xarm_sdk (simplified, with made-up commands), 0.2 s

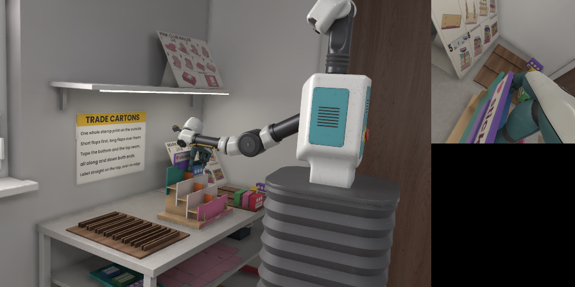R 622 -407 200, 13 -2 -99, -10 -100 1, 87, tips 15 -6 125, 23 96 126, 7 96 125, -10 43 56, -22 42 51. Base. Camera -170 1167 575, 40 -90 -15, -91 -42 6
arm.set_servo_cartesian([621.8, -407.2, 200.1, 179.4, -7.6, -5.4])
arm.set_gripper_position(768)
arm.move_thumb(14.8, -5.7, 124.8)
arm.move_index(23.4, 96.1, 125.6)
arm.move_middle(6.6, 96.0, 125.5)
arm.move_ring(-10.1, 42.5, 55.9)
arm.move_little(-21.8, 41.8, 50.6)
base.move(0.0, 0.0, 0.0)

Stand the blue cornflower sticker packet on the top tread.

arm.set_servo_cartesian([621.8, -407.1, 200.4, 179.4, -7.6, -5.4])
arm.set_gripper_position(796)
arm.move_thumb(14.8, -5.0, 124.8)
arm.move_index(23.4, 99.6, 125.6)
arm.move_middle(6.6, 100.5, 125.5)
arm.move_ring(-10.0, 40.5, 58.9)
arm.move_little(-21.8, 40.8, 51.6)
base.move(0.0, 0.2, 0.0)
